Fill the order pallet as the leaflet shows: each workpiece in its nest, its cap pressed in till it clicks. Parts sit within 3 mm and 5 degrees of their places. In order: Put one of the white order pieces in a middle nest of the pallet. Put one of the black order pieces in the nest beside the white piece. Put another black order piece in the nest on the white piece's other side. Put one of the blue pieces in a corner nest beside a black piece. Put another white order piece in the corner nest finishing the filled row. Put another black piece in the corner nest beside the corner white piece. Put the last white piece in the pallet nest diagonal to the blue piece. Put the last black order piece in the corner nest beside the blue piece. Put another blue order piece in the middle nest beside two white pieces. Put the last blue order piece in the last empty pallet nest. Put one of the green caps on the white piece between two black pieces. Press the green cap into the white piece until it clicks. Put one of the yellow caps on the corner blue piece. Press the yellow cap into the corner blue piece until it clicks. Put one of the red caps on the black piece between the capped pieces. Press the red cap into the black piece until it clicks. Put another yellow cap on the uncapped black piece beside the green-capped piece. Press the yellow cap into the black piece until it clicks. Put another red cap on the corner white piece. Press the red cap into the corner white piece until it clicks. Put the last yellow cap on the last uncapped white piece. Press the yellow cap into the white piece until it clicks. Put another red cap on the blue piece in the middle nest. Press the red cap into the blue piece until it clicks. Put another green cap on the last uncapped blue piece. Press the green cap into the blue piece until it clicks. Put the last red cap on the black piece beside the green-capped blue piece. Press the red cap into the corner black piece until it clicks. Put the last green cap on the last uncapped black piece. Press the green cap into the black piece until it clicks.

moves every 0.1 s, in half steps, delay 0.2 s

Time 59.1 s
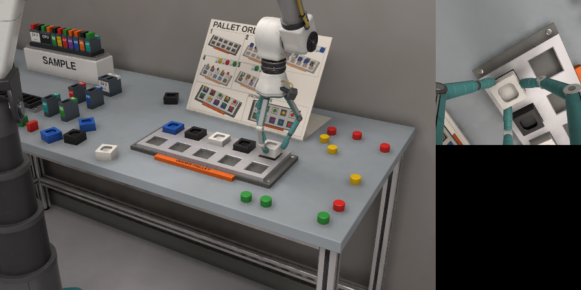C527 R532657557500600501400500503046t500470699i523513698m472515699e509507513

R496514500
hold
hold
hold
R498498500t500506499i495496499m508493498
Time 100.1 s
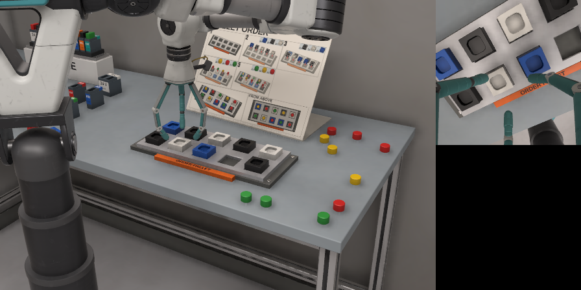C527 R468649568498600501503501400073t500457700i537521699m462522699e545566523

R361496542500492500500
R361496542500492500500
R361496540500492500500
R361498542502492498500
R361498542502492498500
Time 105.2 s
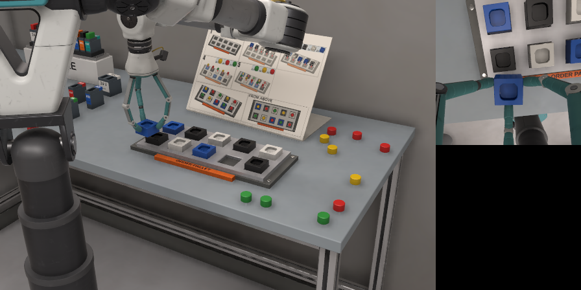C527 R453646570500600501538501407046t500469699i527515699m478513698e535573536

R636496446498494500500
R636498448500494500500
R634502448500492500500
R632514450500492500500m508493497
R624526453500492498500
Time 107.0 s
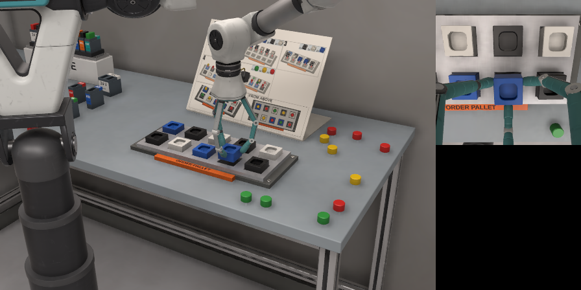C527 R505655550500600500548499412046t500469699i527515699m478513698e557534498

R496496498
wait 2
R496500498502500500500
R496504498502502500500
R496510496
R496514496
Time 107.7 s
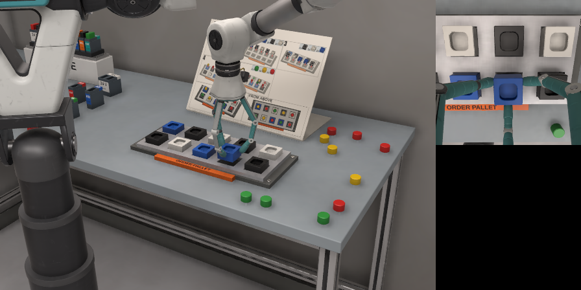C527 R504655551500600500548500412046t500469699i527515699m477513698e557534498

R498520498t501513497i485485495m505494498
R498520498
R498514498
R496510498i487485495
hold
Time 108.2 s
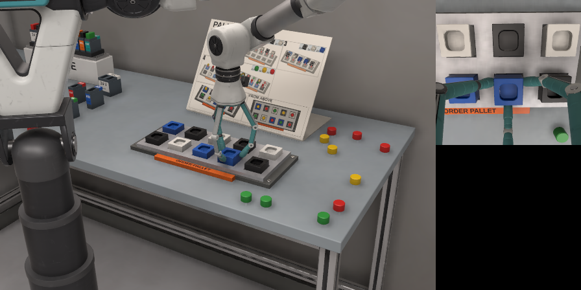C527 R504659550500600500548500412046t500469699i527515699m477513698e556536499

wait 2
Rt501509498i490488497m504496499
R496496500t500503499i496496499m501499499
Rt500499500i501500500m499500500
R496494500t500499500i501501500m499501500
R496492498t500498500i501500500m498501500
R498488498t500498500i502500500m498501500
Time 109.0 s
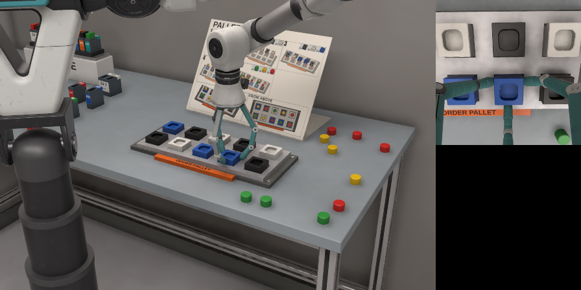C527 R504660551500600500547500412049t500468699i529517699m476513698e556537499

R498474496t500494500i505502500m493504500
R505460490t500494501i507504500m492505501
R525450466t500495501i504503500m493505501
R547450439m496503501
R567460413t500499500e490382421
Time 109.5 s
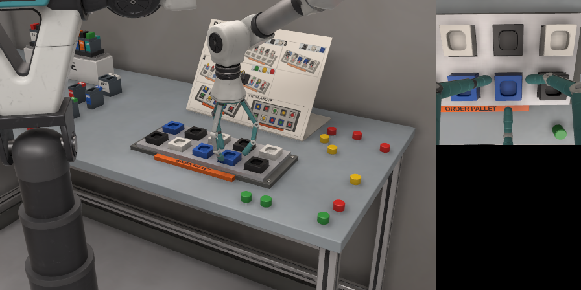C527 R505655549500600501547500412066t500461699i535520699m467519699e557532496

R578474397e482380418
R584486392e476388422
R586492390
R586496390
R586496390
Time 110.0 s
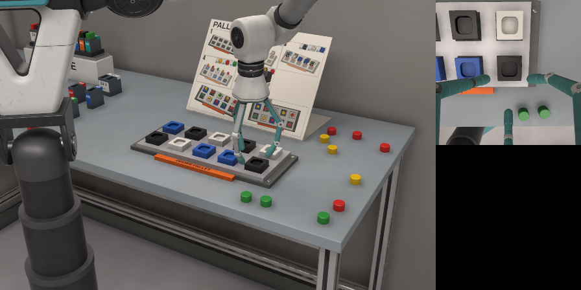C527 R521650530500600501548500412068t500460699i535520699m466520699e553509482

R586498388
R586498388e470448448
R588500390e474466438
R588502390e478486420
R586512392e482508410
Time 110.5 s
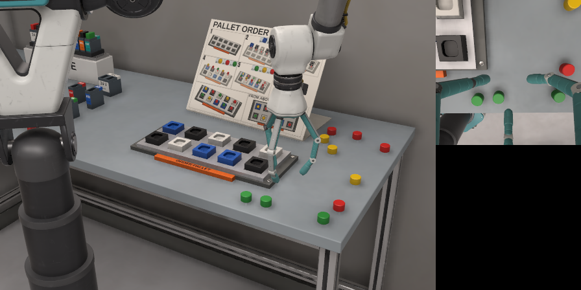C527 R537649510500600500548500412068t500460699i535520699m466520699e547497474

R578524399e489530407
R558538422
R536544450
R516534477
hold
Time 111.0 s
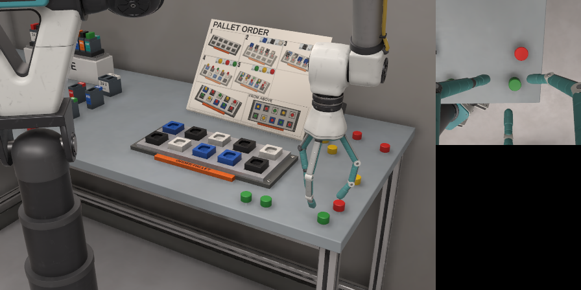C527 R553655490500600501547501412068t500460699i535520699m466520699e544499456

hold
hold
hold
hold
hold
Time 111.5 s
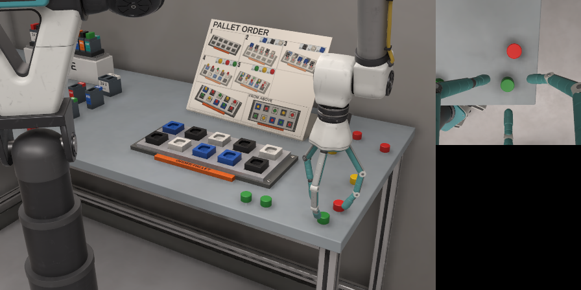C527 R554657489500600501547500412068t500460699i535520699m466520699e545501456

hold
R498500504
hold
hold
hold
hold
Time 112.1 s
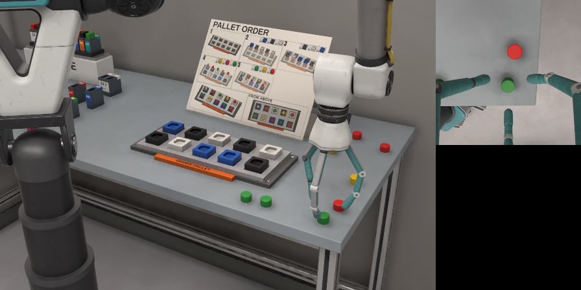C527 R555658489500600501548500412068t500460699i535520699m466520699e545501457

R494522500t500503500i498499500m502499500
R494544502498500500500t500508500i493496500m507496500
R494546502t500512500i490494500m510494500
Rt500512500i490494500m510494500
Rt500512500i490494500m510494500
Rt500512500i490494500m510494500
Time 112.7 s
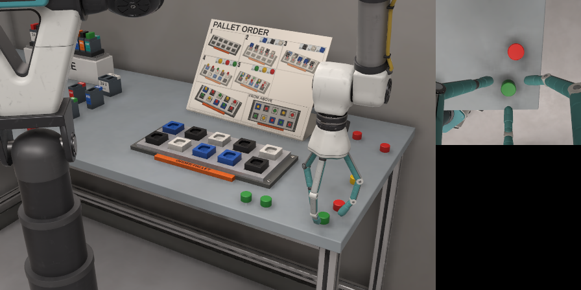C527 R554664489500600500547500412048t500470700i527516699m474515699e549505462

Rt500512500i490494500m510494500
Rt500505500i491495500m504498500
Ri499499500m501500500
Rt500505498i494497498m506496498
Rt500508497i492495496m510494496
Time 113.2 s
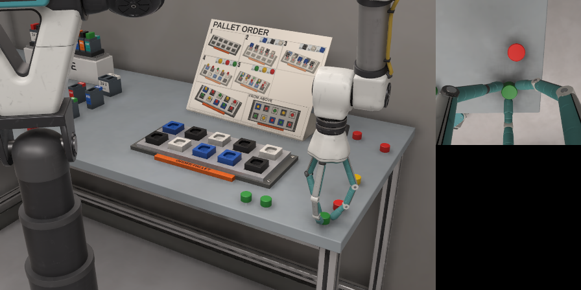C527 R554664489500600500548500412023t500484700i516509700m484510700e549505462

Rt500506498i493496497m508495497
hold
R496494502i493495497
R496480502i492495497
R494460506
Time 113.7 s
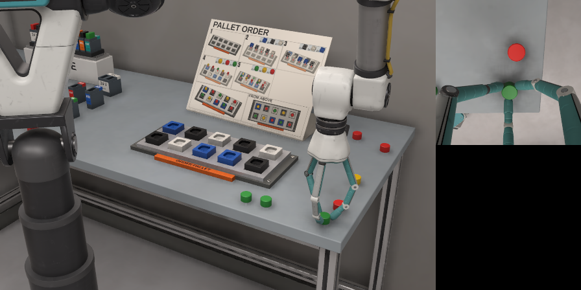C527 R554664489500600500548500412021t500485699i516509699m485509699e549505462

R482436523m508495497
R466422548
R446430578t500506498m509495497e490456531
R432450601i491495497
R423474617
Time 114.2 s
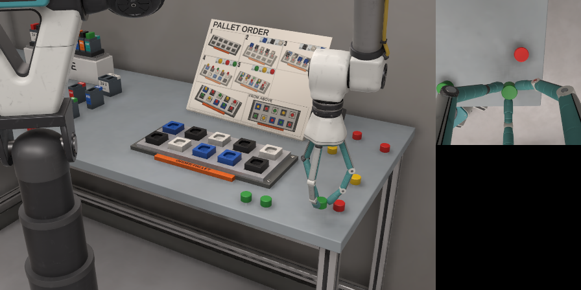C527 R550653495500600500547500412021t500485699i516509699m485509699e545496463

R421488623
R419496624
R419498622
R419498622t500507498i490495497m510495497
R419498622e532580550
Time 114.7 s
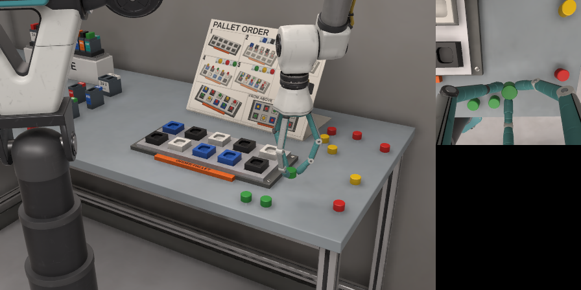C527 R537650516500600499548499412021t500485699i516509699m485509699e548497475

R419498622e532592550
R419498622
R419498622
R419498622
R419498622
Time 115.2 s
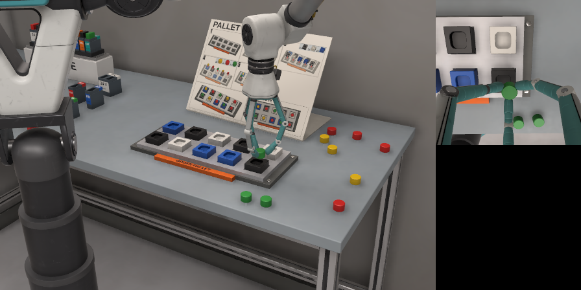C527 R520650544500600499548499412021t500485699i516509699m485509699e555517489

R419498620m511494496
R419500620
R423504615
R435510595
R451514571
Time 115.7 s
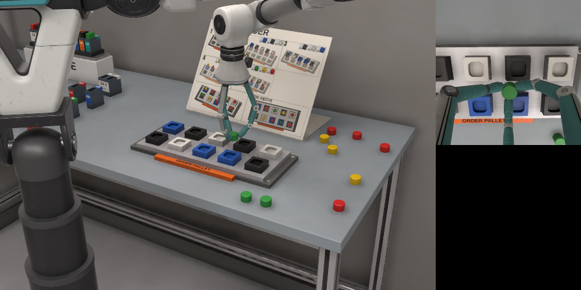C527 R504650568500600499548499412021t500485699i516509699m485509699e555544505

R471512540
hold
hold
hold
R498498498502500500500
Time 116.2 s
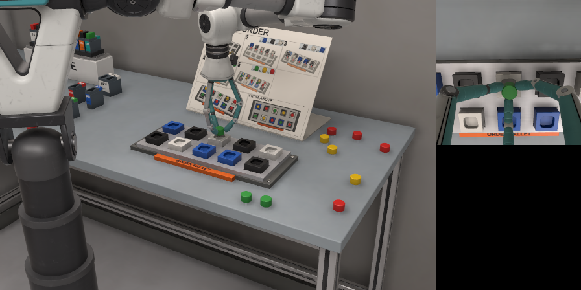C527 R498653578500600499547499412021t500485699i516509699m485509699e552555513

hold
hold
hold
R496500500
R496504502
R496510502
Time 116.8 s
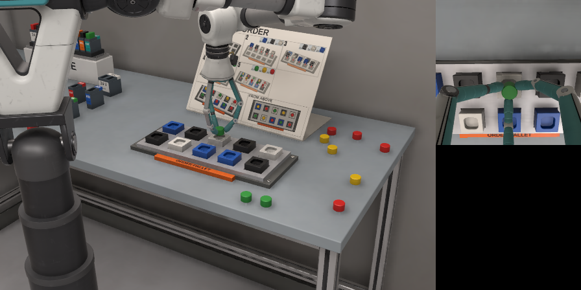C527 R498653578500600500548500412021t500485699i516509699m485509699e552554512

R496512500
R496514498
R496512498
hold
hold
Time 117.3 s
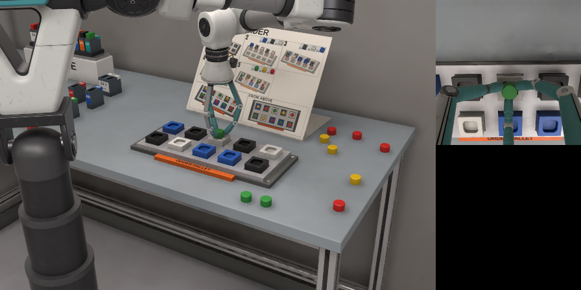C527 R498655578500600500548500412021t500485699i516509699m485509699e552556513

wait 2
Rt500503499i495497498m505497498
R498496500t500499500i499500500m500500501
Ri501500500m499500500
R498494500t500498500i501501500m499501500
R498494498t500498500i502501500m499501499
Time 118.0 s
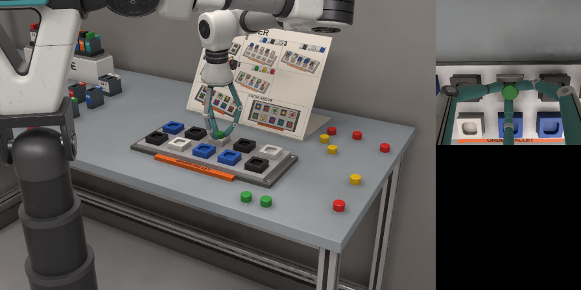C527 R498656578500600500548500412023t500484699i516510699m484510700e551556513

R498490498t500497500i502501500m498501500
R498482494t500490500i507503500m493503500
R503474486t500485500i511506500m488506500
R517476463t500486500i511506500m489506500
R528484444i506503500
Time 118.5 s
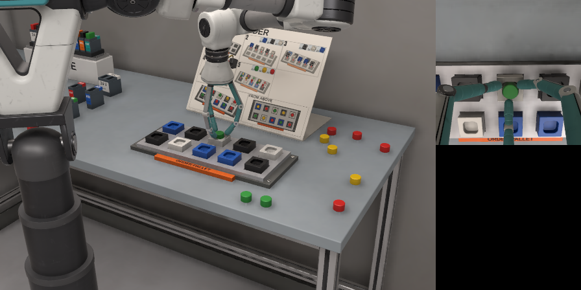C527 R498655578500600500548500412037t500476699i522513700m478513699e552555513

R526498446
R515510465
R503520486
R500524498
R500520498
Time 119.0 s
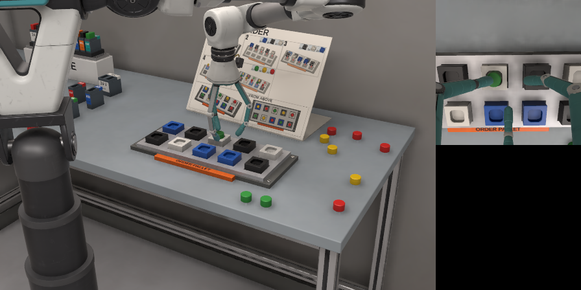C527 R502653570500600500548500412057t500465699i530517700m470518699e554548507

hold
Rt500497502
hold
Rt500496503
hold
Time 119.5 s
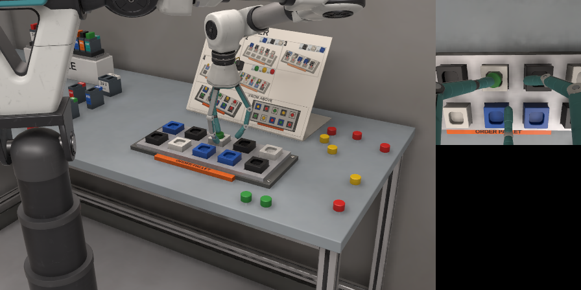C527 R501654571499600502548502412055t500467698i530517700m470518699e555547507

R500508496t500495503
R498496500
R504488502t500495502
R518484503t500495501
R546484501
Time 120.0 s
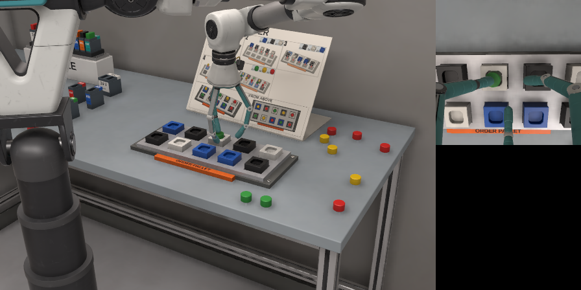C527 R501654571499600502548502412056t500466700i530517700m470518699e555547507

R580484498t500501499
R609488494t500503499
R627492493t500503499
R635496494
R637496494
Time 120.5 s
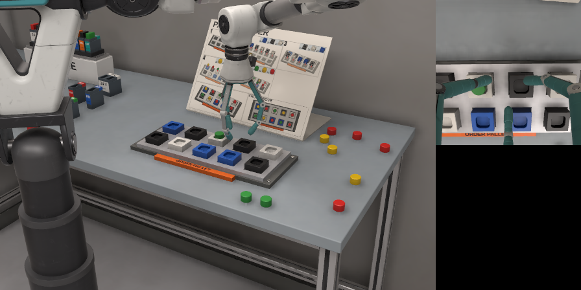C527 R512652571500600500548500412058t500463700i530517700m470518699e556541503

R639496494
R639496494e502474476
R639498494e501486480
R637498494e501496488
R637502494e500502498
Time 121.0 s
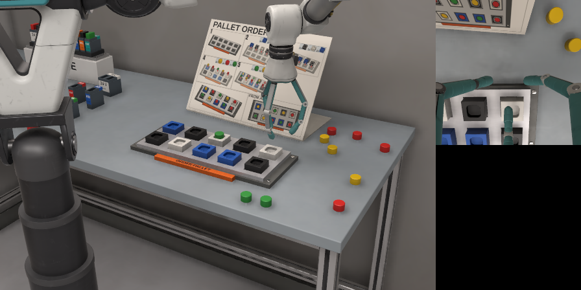C527 R543652570500600500548500412057t500465700i530517700m470518699e556529496

R635508496
R617518495
R585530494
R550532496
hold
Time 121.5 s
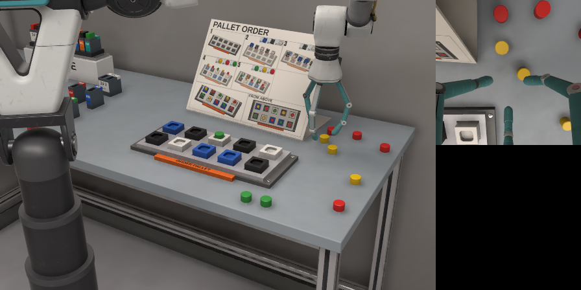C527 R570654569499600500548500412057t500465700i530517700m470518699e557531496

R506508498500500498500
hold
R498498498
hold
R496502498t500503500i497499500m502499500
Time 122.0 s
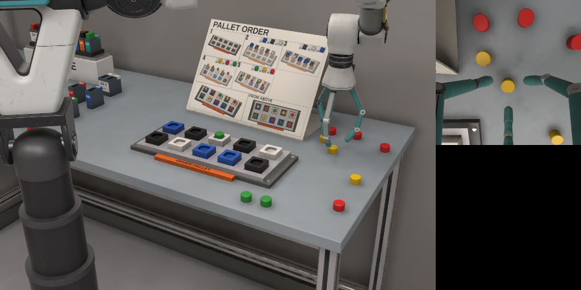C527 R574657569500600500548500412057t500465700i530517700m470518699e557533497

R494522498t500509500i493496500m507496500
R494544498t500513500i489494500m510494500
R494542498t500513500i490494500m510494500
R496526500t500513500i489494500m510494500
Rt500506500i491495500m510494500
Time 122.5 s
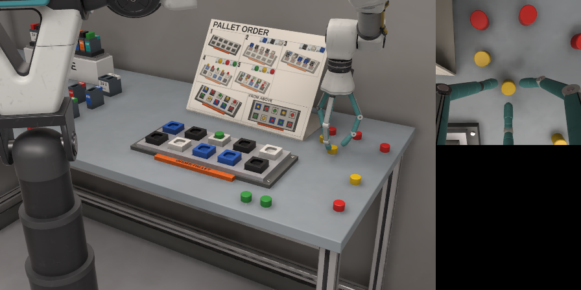C527 R574663569500600500548500412033t500478700i520512700m479512699e556536499

Rt500505500i495497500m504498500
Rt500504498i496497498m504498498
Rt500509497i490494496m508495496
Rt500509496i489493495m510494496
hold
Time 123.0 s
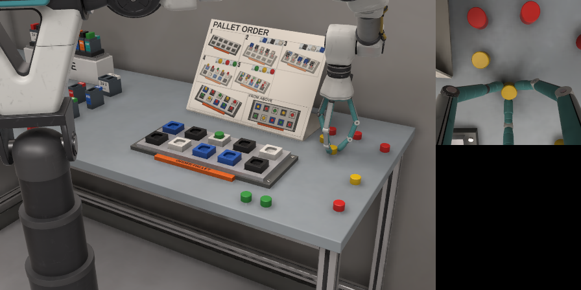C527 R574664569500600500548500412022t500484700i515509700m484510699e556537499

hold
R498494498t500508498i490494496
R498480498
R494460498
R474436504
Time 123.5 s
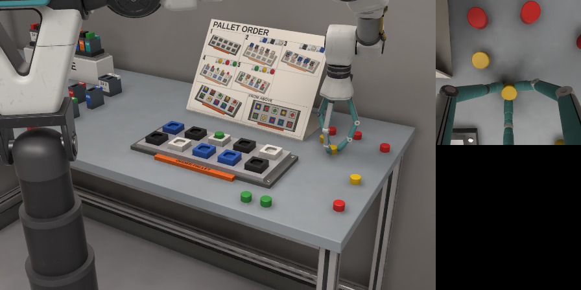C527 R574664569500600500548500412021t500485699i515509699m484510699e556537499

R447422510
R412430520
R388448526
R371470531
R365484534
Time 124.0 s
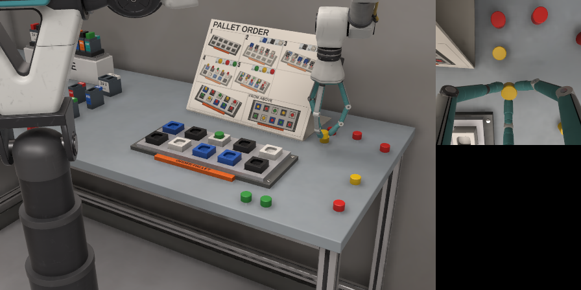C527 R565652572500600500548500412021t500485699i515509699m484510699e556531496

R361492534
R359494534
R361496534
R361496534
R361498534
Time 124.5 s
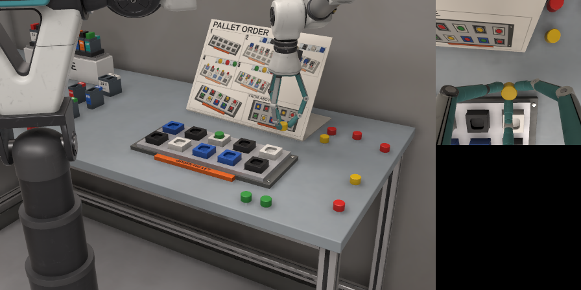C527 R538650579500600500548500412021t500485699i515509699m484510699e556536500

R361496534
R361498532m510493496
R361496534
R361496532e463574571
R361496534
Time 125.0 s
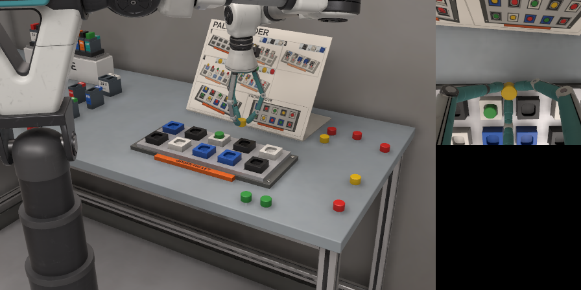C527 R508650586500600500548500412021t500485699i515509699m484509699e552554513

R361496534
R361498534
R361502532
R367504530
R390510526
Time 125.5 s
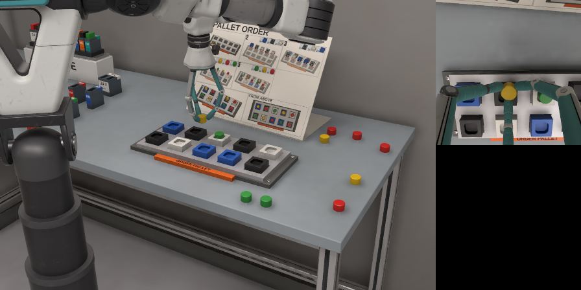C527 R480650594500600500548500412021t500485699i515509699m484509699e541569530

R418514518
R453512509
R478508502
hold
hold
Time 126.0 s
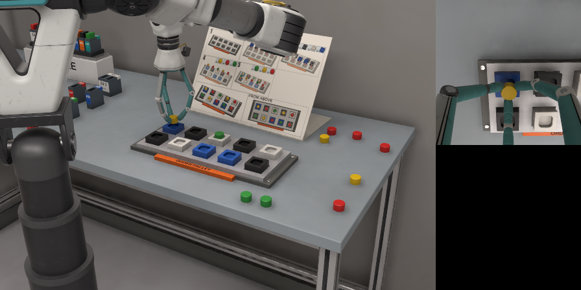C527 R465653598500600500548499412021t500485699i515509699m484509699e531576539

R498498498
hold
hold
hold
R500496494
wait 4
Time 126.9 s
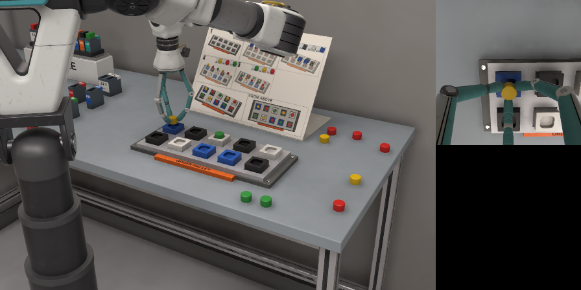C527 R465653597500600500548500412021t500485699i515509699m484509699e531576539

R498500500
R498504502
R498510502
R498514500
R498514498
R498512498
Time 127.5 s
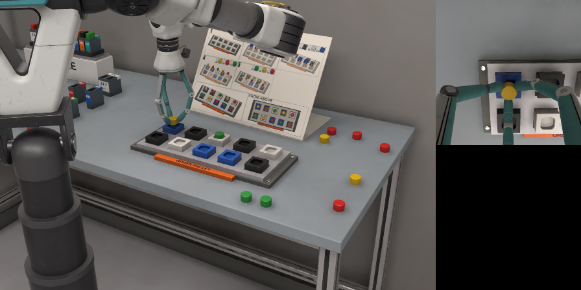C527 R465654598500600500548500412021t500485699i515509699m484509699e531577539

hold
R498502498
hold
hold
Rt500506498i492496497m508495497
R498496496t500502499i497499499m503498499
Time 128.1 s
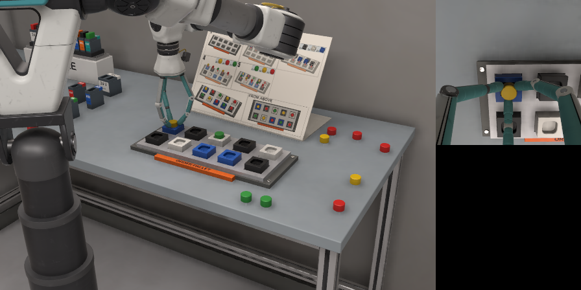C527 R465656598500600500548500412021t500484699i515509699m484509699e531578539

Rt500499500i501500500m499500500
R498494496t500499500i501500500m499501500
R498492498t500498500i502501500m499501500
R498488498t500498500i502501500m498501500
R500480502t500494500i505503500m495503500
